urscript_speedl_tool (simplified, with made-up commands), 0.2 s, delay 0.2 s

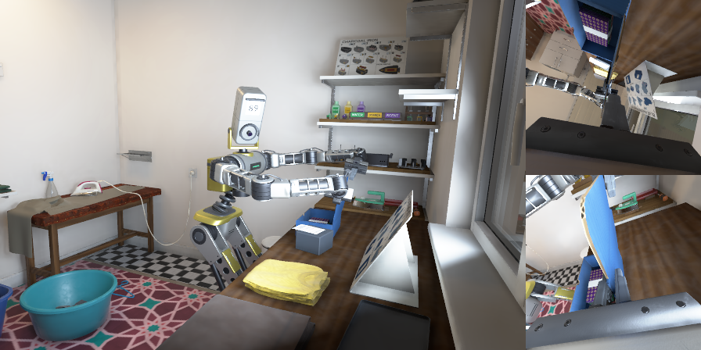R 340 320 1427, 21 46 86, 95 13 -30, 8. L 448 255 1630, -40 46 -79, 92 14 -38, 0. Base. Camera 507, 0 16 99, 100 -3 0

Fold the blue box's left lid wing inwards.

right: speedl(in_tool([0.000, 0.000, 0.000, 0.00, 0.00, 0.00]), a=5)
right: rq_move(255)
left: speedl(in_tool([-0.001, 0.004, -0.005, 0.00, 0.00, 0.00]), a=5)
left: rq_move(255)
set_base([0.000, 0.000, 0.00])
